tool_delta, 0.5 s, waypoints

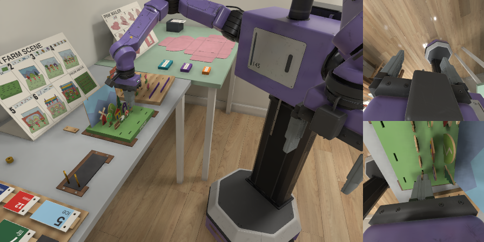R -207 530 846, 1 100 1, -94 0 33, 3. L 225 289 279, 0 100 0, -55 0 84, 94. Base. Camera 595, 0 59 81, 100 0 0

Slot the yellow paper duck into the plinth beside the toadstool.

R502500508499501501498 L500500500 B500500500
